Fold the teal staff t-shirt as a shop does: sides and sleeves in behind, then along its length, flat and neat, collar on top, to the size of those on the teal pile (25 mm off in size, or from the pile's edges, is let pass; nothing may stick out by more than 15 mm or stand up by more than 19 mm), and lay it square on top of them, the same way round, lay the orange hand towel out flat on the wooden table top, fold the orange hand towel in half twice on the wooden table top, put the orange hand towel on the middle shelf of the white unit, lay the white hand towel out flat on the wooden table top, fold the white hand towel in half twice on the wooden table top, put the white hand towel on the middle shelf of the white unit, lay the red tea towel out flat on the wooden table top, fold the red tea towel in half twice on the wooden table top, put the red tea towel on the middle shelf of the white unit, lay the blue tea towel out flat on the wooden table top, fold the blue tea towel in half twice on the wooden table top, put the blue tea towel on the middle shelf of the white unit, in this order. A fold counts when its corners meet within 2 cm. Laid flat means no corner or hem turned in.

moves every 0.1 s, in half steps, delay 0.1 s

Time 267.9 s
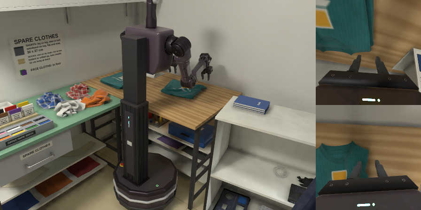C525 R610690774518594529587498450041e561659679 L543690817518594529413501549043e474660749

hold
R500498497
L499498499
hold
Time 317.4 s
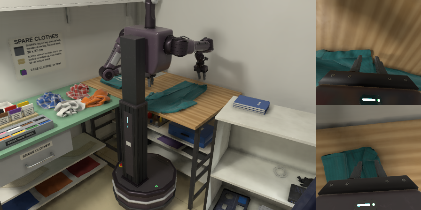C525 R605693784521596516576494435038e591602703 L495696749504600506542493590038e416654699

L503498500
R500500497501500499500 L514494509501500499500
R501500499503500500500e500496500 L526490523503500497495
R503502500504500499500 L542488538503502497500
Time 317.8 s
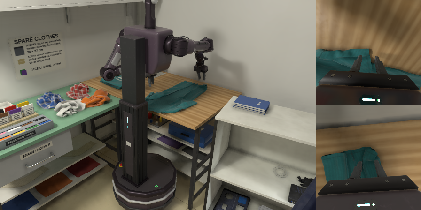C525 R605693784522596516576494435038e591601703 L498695752505600507542492590038e419656701

R505502503506500500497 L555486550504504496491
R504504502506498500500 L562486555506502495500
R504502502507498499500 L562486555507502496491
R504502502507498499500 L562488552507504496500
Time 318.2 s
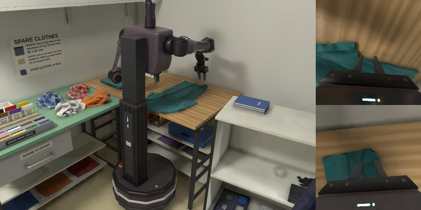C525 R606694785522595521576497435038e593601701 L511692764508599510544487589025e434664710

R504502502506500500496 L561490550507504493495
R504504502506500500500 L561494550507502493500
R504504502507498499500 L562496552506502495497
R504504504 L565498552506502495500
